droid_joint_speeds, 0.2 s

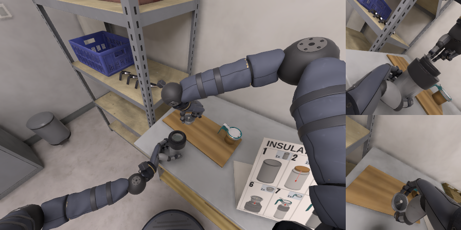R joints 106 15 -117 102 -103 94 -37, 519 -99 163, 1 0 -100, 54 -84 0, 51, tips 15 12 124, 24 79 125, 6 78 125, -10 41 59, -22 40 54. L joints 19 37 -75 109 117 33 0, 428 -33 50, 26 -95 -19, -97 -26 -1, 63, tips 15 -9 124, 21 -87 125, 4 -88 125, -12 -86 121, -27 -82 109. Torso joints 756. Camera 129 -4 616, 67 -3 -74, -5 -100 0

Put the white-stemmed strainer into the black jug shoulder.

[0.16, -0.23, 0.29, 0.39, 0.37, 0.35, 0.49, 0.61, 0.000, 0.000, 0.000, 0.000, 0.000, 0.000, 0.000, 0.000, 0.000, 0.000, 0.000, 0.000, 0.000, 0.000, 0.000, 0.00, 0.00, 0.00, 0.00, 0.00, 0.00, 0.00, 0.50, 0.000, 0.000, 0.000, 0.000, 0.000, 0.000, 0.000, 0.000, 0.000, 0.000, 0.000, 0.000, 0.000, 0.000, 0.000, 0.000]
